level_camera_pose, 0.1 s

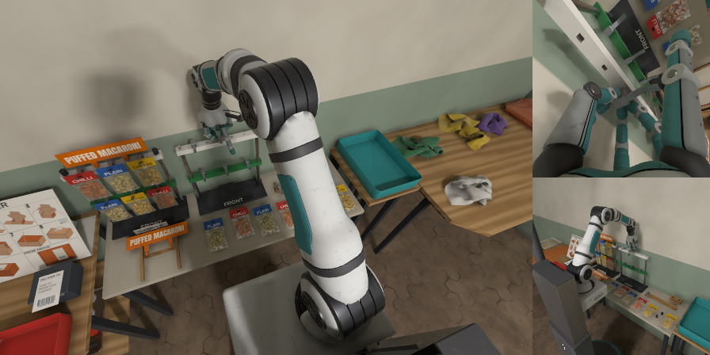R -182 610 676, -6 99 15, -94 0 -34, 11, tips 0 -15 145, 98 -32 141, 6 11 144, -6 11 144, -26 -9 147. Base. Camera 1007, 0 79 61, 100 0 0
R455653419494599515406500466011t500500500i500500500m500500500r500500500l500500500 B500500500

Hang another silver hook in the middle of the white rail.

R455654419494599515406500466032t500541460i502499499m485468469r514468470
